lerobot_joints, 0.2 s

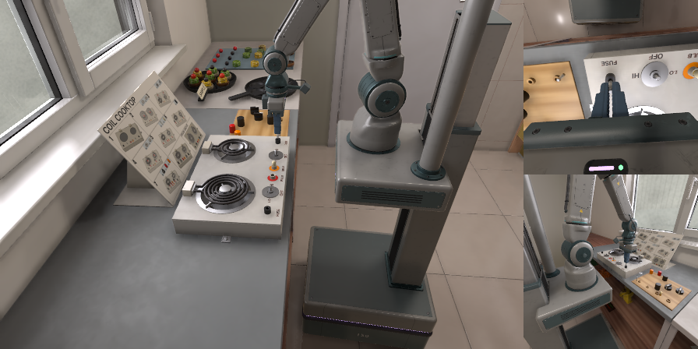R joints -11 7 -8 140 2 33 -2, 363 21 107, 0 0 -100, -6 100 0, 4. Torso joints 483. Base. Camera 214 989 668, 17 -78 -60, -98 -18 -4
{"j1.pos": -11.0, "j2.pos": 7.2, "j3.pos": -7.6, "j4.pos": 140.4, "j5.pos": 2.0, "j6.pos": 32.7, "j7.pos": -1.7, "grip.pos": 4, "t1.pos": 483.0, "forward.pos": 0.0, "left.pos": 0.0, "turn_left.pos": 0.0}

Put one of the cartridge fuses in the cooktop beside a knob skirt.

{"j1.pos": -10.8, "j2.pos": 8.2, "j3.pos": -7.6, "j4.pos": 140.9, "j5.pos": 2.3, "j6.pos": 31.2, "j7.pos": -2.2, "grip.pos": 0, "t1.pos": 483.0, "forward.pos": 0.0, "left.pos": 0.0, "turn_left.pos": 0.0}
